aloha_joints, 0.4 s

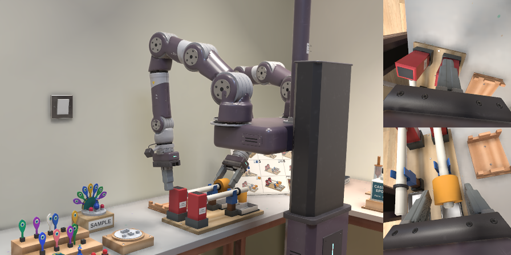R joints 11 67 15 115 -81 -44 153, 318 -83 112, 1 69 -72, 100 -1 1, 69. L joints 7 51 11 124 2 3 -100, 312 221 142, -15 -2 -99, 99 0 -15, 0. Torso joints 851. Base. Camera -815 1225 509, 71 -70 -10, -70 -71 2
[0.129, 0.894, 0.191, 2.162, 0.039, 0.046, -1.737, 0.00, 0.191, 1.172, 0.267, 2.015, -1.415, -0.761, 2.676, 0.73, 0.851, 0.000, 0.000, 0.000]

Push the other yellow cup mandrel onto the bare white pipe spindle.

[0.156, 0.775, 0.193, 2.283, 0.025, 0.083, -1.751, 0.00, 0.247, 0.951, 0.349, 2.171, -1.194, -0.676, 2.367, 0.73, 0.850, 0.000, 0.000, 0.000]
